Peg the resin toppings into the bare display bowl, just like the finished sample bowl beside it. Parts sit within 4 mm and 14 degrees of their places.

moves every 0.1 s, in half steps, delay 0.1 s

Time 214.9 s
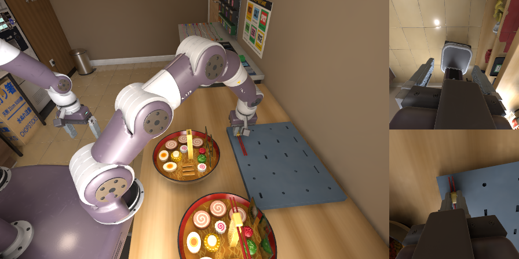C542 R540636402497597525599500511015e502535354 L390621387500600500600500491094e368513346

R497494496
R497478496
R495456497
R482434487
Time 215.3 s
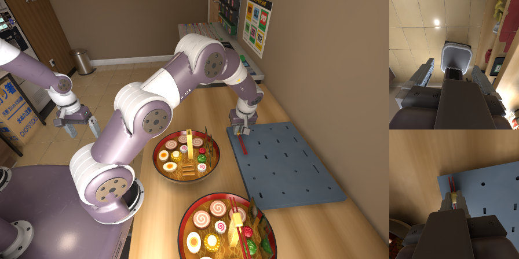C542 R540633402497597526599500511015e501534353 L390621387500600500600500491094e368513346

R468420475
R451420461
R439424450497500501500
R430428445
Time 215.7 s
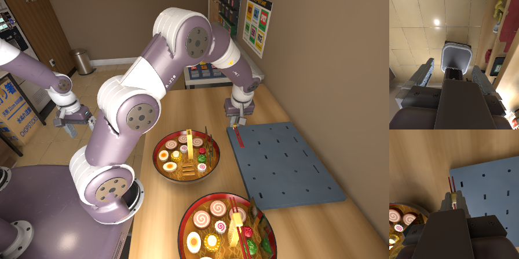C542 R532617396498597526599499510015e493521347 L390621387500600500600500491094e368513346

R427434443
R425438442
R421440440496500503500
R422442438
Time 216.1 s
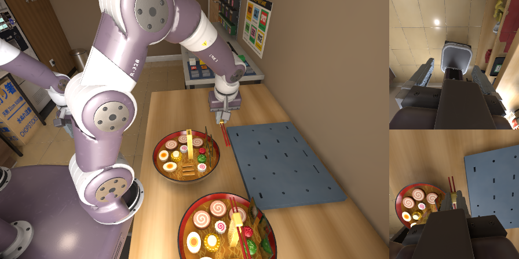C542 R517603384498597525599499510015e478507335 L390621387500600500600500491094e368513346

R421444437497498501500
R419446436497498501500
R421452437
R432464446496500503500
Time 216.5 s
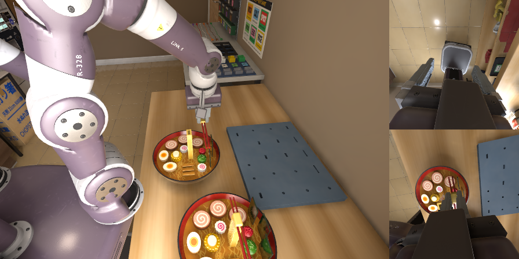C542 R500591370499597524599499511015e460498320 L390621387500600500600500491094e368513346

R446480458
R468502475
R489520491
R498516499
